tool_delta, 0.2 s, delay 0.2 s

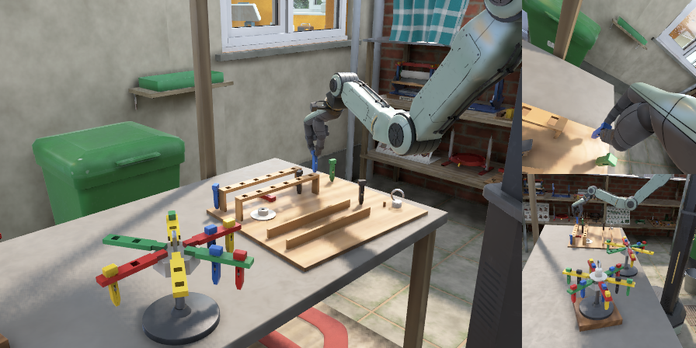R 170 465 1493, -1 100 0, -42 0 91, 1, tips 19 41 148, 22 69 150, 8 54 76, -13 51 68. Base. Camera 582, -1 34 94, 100 2 0

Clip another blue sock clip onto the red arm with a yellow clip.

R556460443500500497499t503519494i503480492m500500500r500500500 B500500500
